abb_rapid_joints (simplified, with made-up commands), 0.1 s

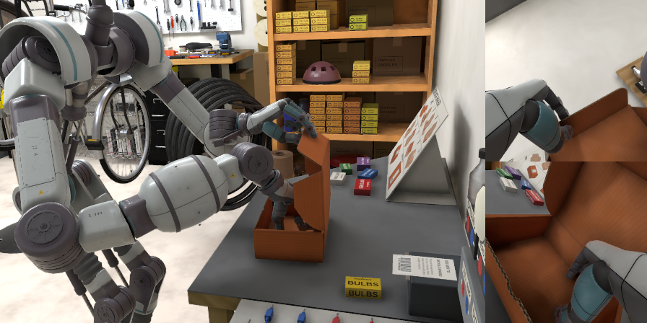R joints 60 39 -44 108 45 -68 13, 702 -113 23, 0 0 -100, 82 57 0, 37, tips 21 18 153, 21 99 154, 8 54 93. L joints 53 24 -51 125 -44 -65 63, 709 -18 256, 87 -5 -49, -49 0 -87, 0, tips 24 -52 149, 29 -70 153, 9 -54 80. Torso joints 460. Base. Camera 993 -1143 591, -36 87 -32, 93 37 -6
T_ROB_R: MoveAbsJ [59.6,39.2,-44.3,108.0,44.6,-67.6,12.9], v10, fine, tool0;
T_ROB_R: g_MoveTo 37.5;
T_ROB_R: Set_thumb [20.6,18.5,153.2];
T_ROB_R: Set_index [20.8,98.8,154.3];
T_ROB_R: Set_middle [8.4,53.9,93.4];
T_ROB_L: MoveAbsJ [52.6,23.5,-51.3,125.1,-43.5,-65.1,63.3], v10, fine, tool0;
T_ROB_L: g_MoveTo 0.0;
T_ROB_L: Set_thumb [24.3,-52.1,148.9];
T_ROB_L: Set_index [29.0,-69.6,152.9];
T_ROB_L: Set_middle [8.9,-53.9,80.3];
Set_torso [460.0];
Set_base [0.0,0.0,0.0];

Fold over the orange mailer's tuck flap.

T_ROB_R: MoveAbsJ [58.5,38.9,-44.6,107.0,43.1,-65.8,13.0], v150, fine, tool0;
T_ROB_R: g_MoveTo 39.5;
T_ROB_R: Set_thumb [24.5,19.9,153.9];
T_ROB_R: Set_index [19.5,105.5,154.4];
T_ROB_R: Set_middle [8.4,53.9,93.5];
T_ROB_L: MoveAbsJ [51.8,23.5,-51.5,125.3,-39.3,-67.6,61.1], v300, fine, tool0;
T_ROB_L: Set_thumb [22.3,-49.1,148.9];
T_ROB_L: Set_index [25.0,-69.6,151.9];
T_ROB_L: Set_middle [8.9,-53.9,83.3];
Set_torso [458.1];
Set_base [0.0,-0.2,0.0];
